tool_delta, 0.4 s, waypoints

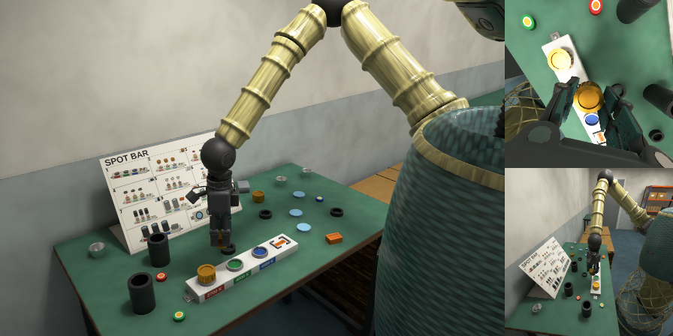R -86 573 842, -1 100 1, 0 -1 100, 44. Base. Camera 1496, 0 41 91, 100 0 0

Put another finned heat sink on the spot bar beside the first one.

R480485519500500511494 B500500500
